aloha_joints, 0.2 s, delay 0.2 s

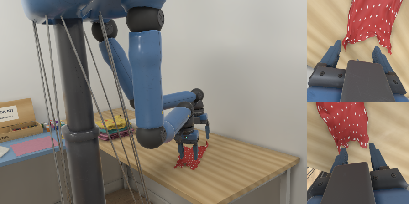R joints -37 -9 106 1 -89 -6, 340 -13 859, 10 10 -99, 68 -73 0, 55. L joints -3 16 77 5 -95 -131, 526 169 860, -3 -9 -100, -72 70 -4, 79. Torso joints 777. Base. Camera -304 -1041 1368, 42 88 -20, 89 -44 -7
[-0.060, 0.275, 1.350, 0.089, -1.653, -2.279, 0.84, -0.653, -0.159, 1.855, 0.015, -1.557, -0.097, 0.58, 0.777, 0.000, 0.000, 0.000]

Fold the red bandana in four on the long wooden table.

[-0.146, 0.269, 1.356, -0.025, -1.518, -2.212, 0.47, -0.594, -0.082, 1.785, -0.001, -1.689, -0.182, 0.42, 0.777, 0.000, 0.000, 0.000]
